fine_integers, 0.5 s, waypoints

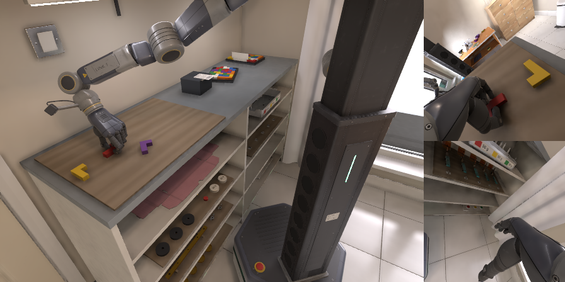R 220 -331 625, -1 0 -100, 100 1 -1, 96, tips 15 -12 123, 21 106 124, 4 106 125, -13 107 122, -28 104 102. L 90 667 880, 0 0 -100, 72 70 0, 9, tips 18 -29 106, 18 -64 108, 6 -43 74, -10 -40 66, -22 -39 60. Base. Camera -587 480 1327, 81 -17 -56, -23 -97 -4
21960,-33056,62505,-22112,-22265,65,9600,1495,-1207,12305,2111,10566,12424,395,10633,12532,-1254,10669,12162,-2815,10436,10223,9033,66725,88009,-12183,-28916,-8,943,1754,-2942,10638,1757,-6438,10752,638,-4333,7422,-986,-4001,6606,-2162,-3923,5953,0,0,0

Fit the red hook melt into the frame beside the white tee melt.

21962,-33064,62500,-22107,-22260,43,9600,1492,-1200,12307,2112,10562,12425,393,10631,12533,-1256,10666,12164,-2815,10434,10224,9028,66725,88004,-12183,-28915,-6,419,1745,-3332,10472,1818,-5819,10617,638,-4332,7220,-986,-4001,6406,-2062,-3923,5753,16,-20,-1
